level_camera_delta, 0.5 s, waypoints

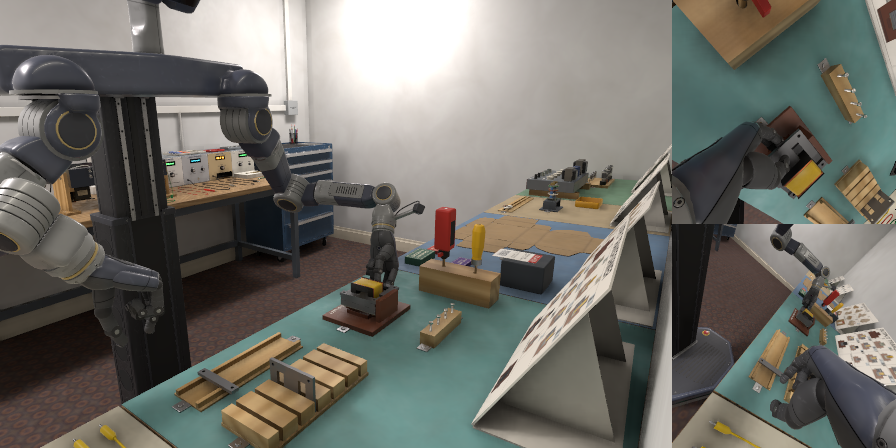R -303 316 595, 3 100 3, 61 -4 79, 15, tips 15 26 124, 16 68 126, 6 44 74, -10 40 66, -21 39 59. L 89 401 1005, -48 30 -82, -38 -92 -11, 9, tips 18 -56 117, 21 -80 126, 4 -80 124, -9 -33 67, -20 -34 62. Base. Camera 479, 0 25 97, 100 2 0

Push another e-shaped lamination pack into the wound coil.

R500500500501501500501t500501500i500500500m500500501r500500500l500500501 L521495514536501511499t500501500i500500500m500500500r500500499l501500500
